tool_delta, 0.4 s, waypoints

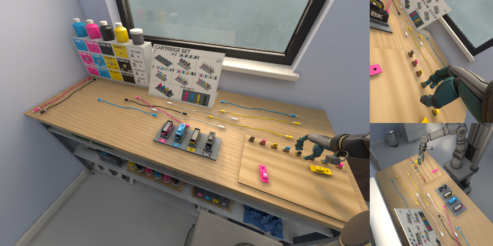R 432 453 291, -1 100 1, -7 -1 100, 27, tips 13 20 104, 20 59 105, 6 59 105. Base. Camera 552, 0 72 70, 100 0 0

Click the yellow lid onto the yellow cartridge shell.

R412468539501499536500t500500500i500500500m500500500 B500500500
